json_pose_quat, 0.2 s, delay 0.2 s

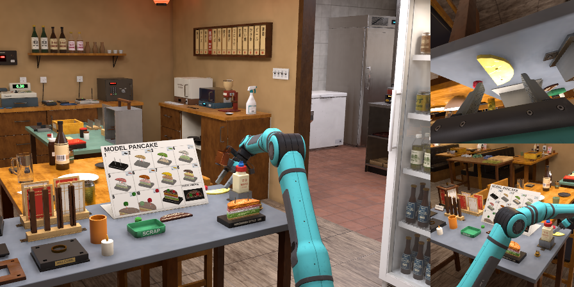R 942 -110 41, -2 66 -75, -100 -3 0, 76. Base. Camera -963 861 645, 88 -43 -19, -44 -90 1
{"arm": {"position": [0.942, -0.110, 0.041], "rotation": [0.244, -0.671, 0.653, 0.253], "gripper": 0.076}, "base": [0.000, 0.000, 0.000]}

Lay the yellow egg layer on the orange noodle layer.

{"arm": {"position": [0.940, -0.089, 0.017], "rotation": [0.243, -0.670, 0.654, 0.253]}}
